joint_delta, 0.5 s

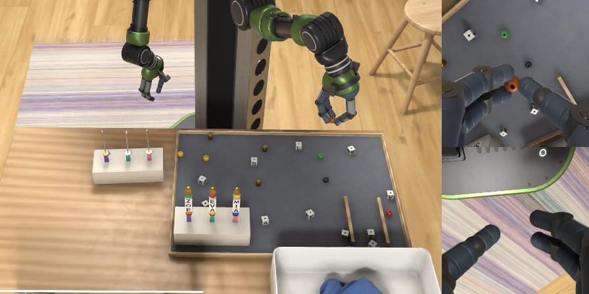R joints -21 -12 37 14 -64 10, 73 -198 548, 0 -1 -100, 100 0 0, 27, tips 0 -23 145, 12 22 147, -12 22 147. L joints 65 -7 127 -16 -82 -158, 211 570 1008, 0 1 -100, 1 100 1, 4, tips 0 11 146, 12 -10 147, -12 -10 146. Torso joints 726. Base. Camera 1283 1043 2102, -54 -42 -73, -63 78 2

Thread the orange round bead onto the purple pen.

R500500500500500500499t500500500i500500500m500500500 L274463568434435590496t500494498i500505498m500504499 B500500500
